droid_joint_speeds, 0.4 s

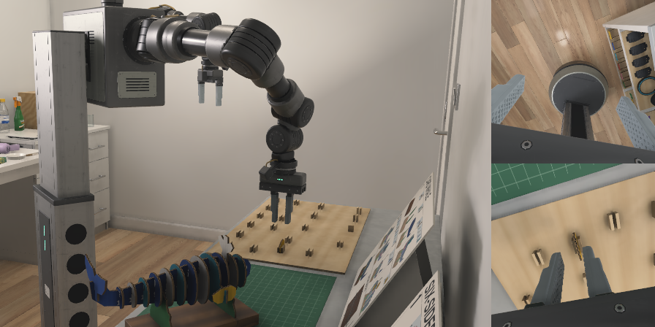R joints 76 90 -114 114 -55 -14 76, 264 -558 103, 0 0 -100, -54 84 0, 24. L joints 106 25 -99 107 -84 13 172, 500 168 333, 0 0 -100, 0 -100 0, 110. Torso joints 860. Base. Camera -604 -1583 515, 58 79 -20, 81 -59 3

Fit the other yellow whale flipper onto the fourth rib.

[-0.20, -0.31, -0.07, -0.17, 0.28, -0.08, 0.00, 0.78, 0.00, 0.00, 0.00, 0.01, 0.00, 0.00, 0.01, 0.00, 0.000, 0.000, 0.000, 0.000]
